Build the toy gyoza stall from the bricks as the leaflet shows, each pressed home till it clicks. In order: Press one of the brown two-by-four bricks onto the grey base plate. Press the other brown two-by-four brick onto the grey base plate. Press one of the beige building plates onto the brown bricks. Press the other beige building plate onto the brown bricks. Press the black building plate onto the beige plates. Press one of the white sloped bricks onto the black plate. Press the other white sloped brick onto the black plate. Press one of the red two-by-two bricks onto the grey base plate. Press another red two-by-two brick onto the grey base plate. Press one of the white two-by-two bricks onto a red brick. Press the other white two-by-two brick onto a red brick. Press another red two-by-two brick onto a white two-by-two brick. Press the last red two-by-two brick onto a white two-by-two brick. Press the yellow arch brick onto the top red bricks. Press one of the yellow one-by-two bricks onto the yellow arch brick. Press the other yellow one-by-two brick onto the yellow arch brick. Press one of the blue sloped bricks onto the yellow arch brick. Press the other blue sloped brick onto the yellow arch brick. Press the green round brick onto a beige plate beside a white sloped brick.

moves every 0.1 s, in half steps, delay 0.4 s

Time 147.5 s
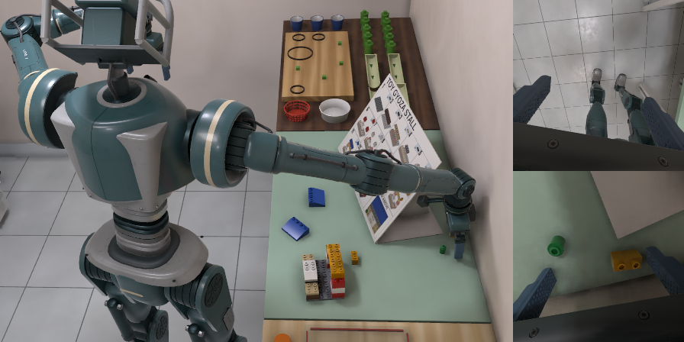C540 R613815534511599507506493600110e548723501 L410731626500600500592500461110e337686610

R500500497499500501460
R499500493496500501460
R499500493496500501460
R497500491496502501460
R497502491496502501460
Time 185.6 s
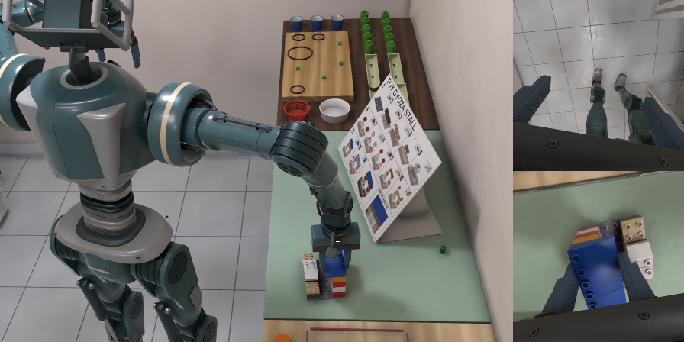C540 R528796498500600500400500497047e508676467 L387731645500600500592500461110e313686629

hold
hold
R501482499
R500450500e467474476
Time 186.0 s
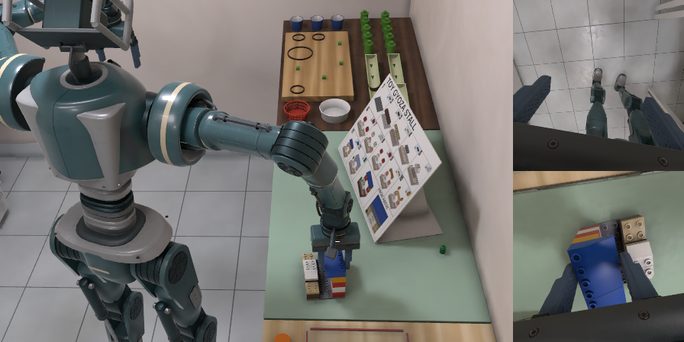C540 R528796498500600500400500497055e508675467 L387731645500600500592500461110e313686629

R497432500
R497434500
R500454500
R500482500
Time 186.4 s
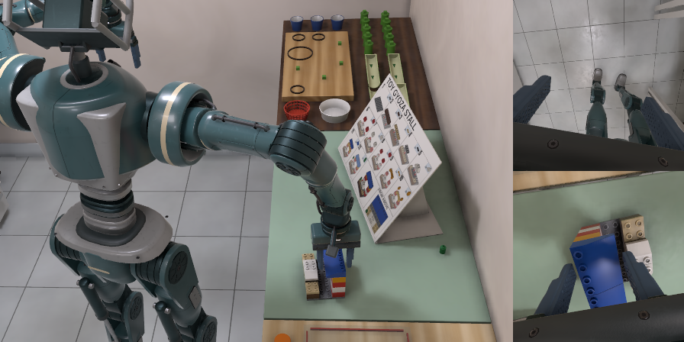C540 R529793498500600500400500498058e507674466 L387731645500600500592500461110e313686629

R500498500
hold
hold
B499498500
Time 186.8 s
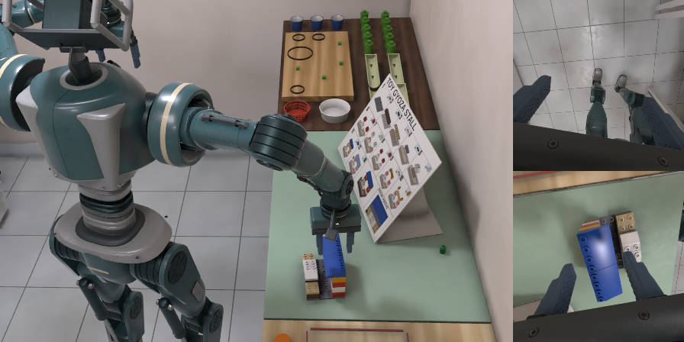C540 R528781498500600500400500497058e499667461 L386731645500600500592500461110e313686629

B495493500
B490487500
B484480500
B480474500
B477470500
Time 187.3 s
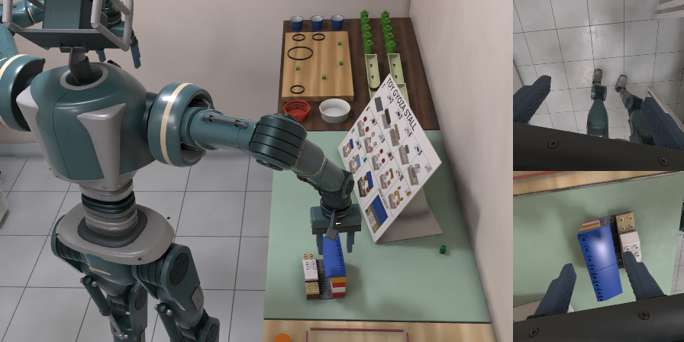C540 R529781498500600500400500497058e499667461 L387731644500600500592500461110e313686629

B476468499
B475467499
B475468500
B477470500
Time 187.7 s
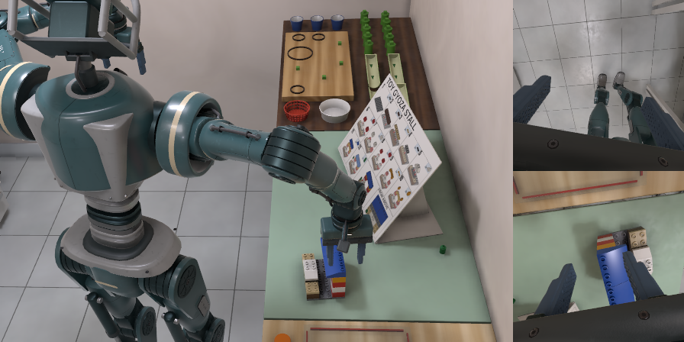C540 R535781487500600500400500497058e504667452 L393731634500600500592500461110e318686620

B480473500
B483478500
B488485500
B493492500
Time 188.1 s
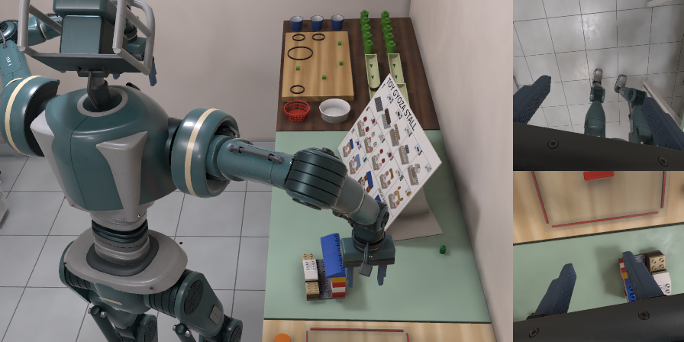C540 R544781471500600500400500498058e513667436 L402731618500600500592500461110e328686604

hold
hold
hold
hold
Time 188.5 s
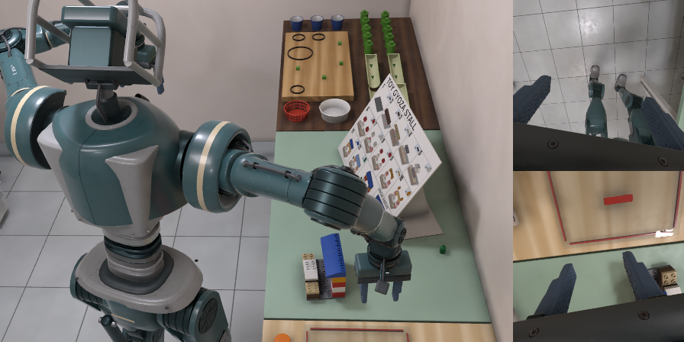C540 R549781462500600500400500498058e520667425 L408731608500600500592500461110e334686593

hold
R522510526500500500474
R547518555503502500500
R566528578503504500500
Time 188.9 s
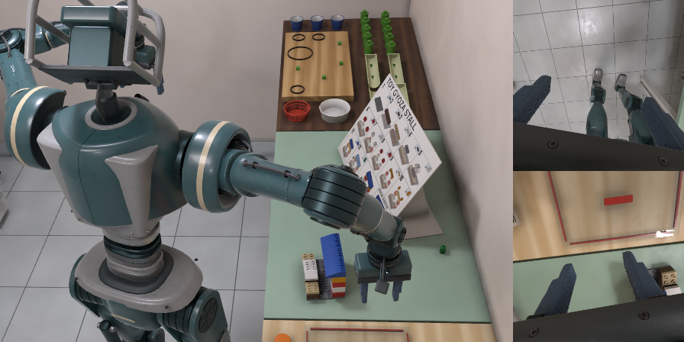C540 R549781462500600500400500498058e520667425 L408731609500600500592500461110e334686593

R577532593503504500500
R579532598506506500500
R582532598506506500500
R582534598504506499500
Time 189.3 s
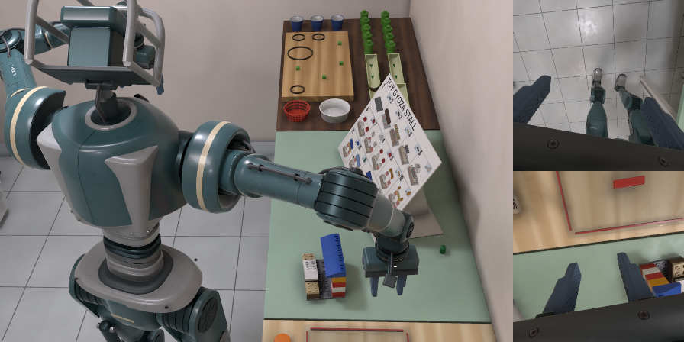C540 R556784469500600501400500499041e525671427 L408731608500600500592500461110e334686593

R582534598504506499500
R582534598506506497500
R581532594506504497500
R573530585504504499500
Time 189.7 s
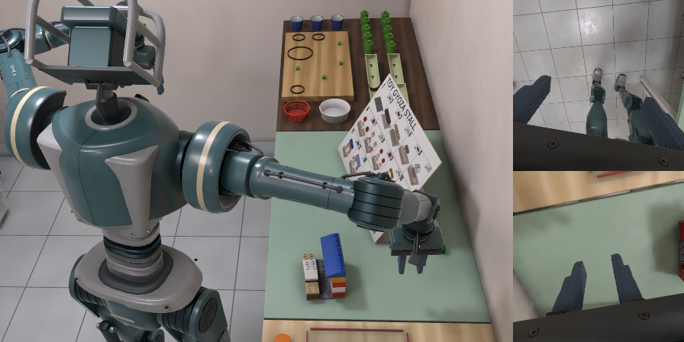C540 R574791491499600504400499503032e539686440 L408731608500600500592500461110e334686593

R566526575e512558599
R552520558501502499500
R537514542
R518508519
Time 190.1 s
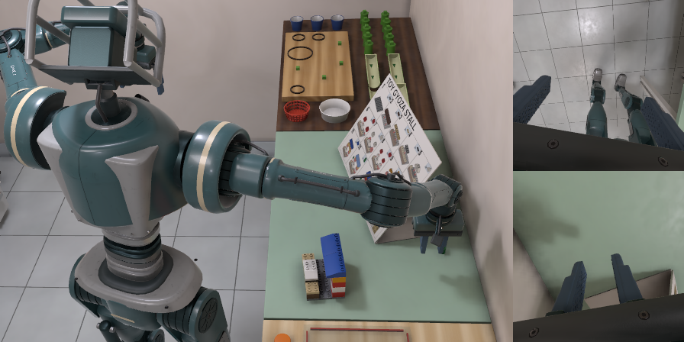C540 R592799512500600508400499506032e548703458 L408731608500600500592500461110e334686593

R507502504
hold
hold
R504524502
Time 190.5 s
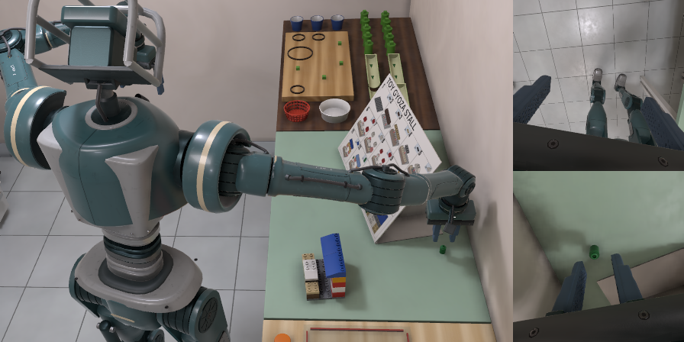C540 R602803524500600509400499508032e549714477 L408731608500600500592500461110e334686593

R507546504
R504552504
R501546501
R500530500
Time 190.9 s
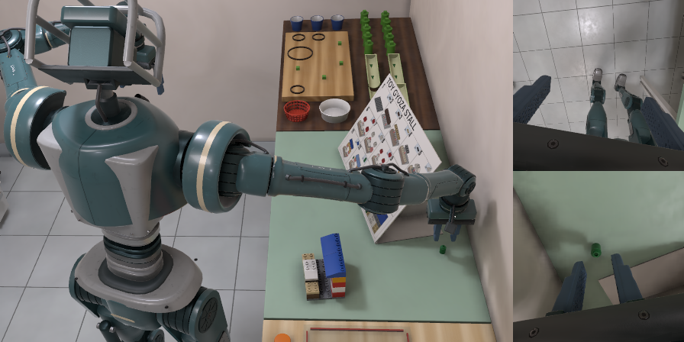C540 R603803524501600509400500508032e549714478 L408731608500600500592500461110e334686593

R500516500
R501506501
hold
R500500500
